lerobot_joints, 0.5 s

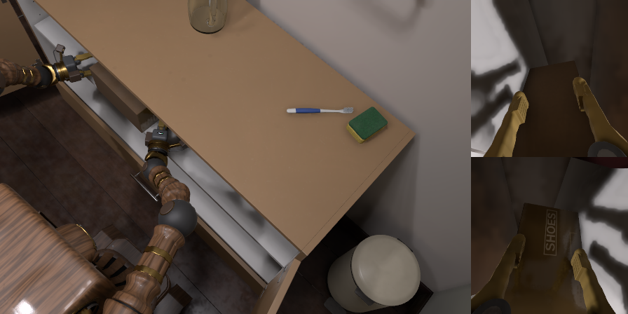R joints 82 -13 43 61 -24 48 -119, 606 181 644, 80 59 -10, -13 1 -99, 73. L joints 92 45 7 59 -78 66 -59, 613 484 645, 91 -39 -11, 12 -1 99, 71. Torso joints 161. Camera 163 -381 1846, 36 22 -91, 64 -76 7
{"right_j1.pos": 82.3, "right_j2.pos": -13.1, "right_j3.pos": 43.4, "right_j4.pos": 60.7, "right_j5.pos": -24.2, "right_j6.pos": 48.0, "right_j7.pos": -119.3, "right_grip.pos": 73, "left_j1.pos": 92.4, "left_j2.pos": 44.6, "left_j3.pos": 7.1, "left_j4.pos": 59.5, "left_j5.pos": -77.6, "left_j6.pos": 66.1, "left_j7.pos": -59.0, "left_grip.pos": 71, "t1.pos": 160.9}

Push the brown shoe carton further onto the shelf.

{"right_j1.pos": 85.5, "right_j2.pos": -10.7, "right_j3.pos": 43.2, "right_j4.pos": 73.2, "right_j5.pos": -21.1, "right_j6.pos": 55.8, "right_j7.pos": -122.8, "right_grip.pos": 68, "left_j1.pos": 103.7, "left_j2.pos": 59.2, "left_j3.pos": 3.8, "left_j4.pos": 91.3, "left_j5.pos": -71.9, "left_j6.pos": 73.0, "left_j7.pos": -88.2, "left_grip.pos": 68, "t1.pos": 160.4}
